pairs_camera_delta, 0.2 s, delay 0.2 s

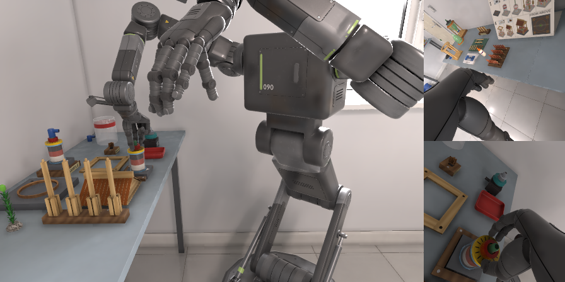R -271 10 965, 3 95 31, 9 -31 95, 41, tips 15 19 125, 24 74 125, 6 74 126, -10 41 66, -21 39 60. L -38 -65 419, 4 95 31, 66 -26 70, 96, tips 15 12 123, 21 -106 124, 4 -106 125, -13 -107 122, -28 -104 102. Base. Camera 419, -3 -95 -31

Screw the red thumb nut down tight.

R: position x=+1 y=+0 z=+1 rotation rx=+0.0 ry=-0.1 rz=+0.2 grip=-11 thumb thumb_x=+0 thumb_y=+6 thumb_z=+0 index index_x=+0 index_y=-5 index_z=+0 middle middle_x=+1 middle_y=-6 middle_z=+0 ring ring_x=+0 ring_y=+0 ring_z=+0 little little_x=+1 little_y=+0 little_z=-1 | L: position x=+0 y=+0 z=+0 | base forward=+0 left=+0 turn_left=+0.0
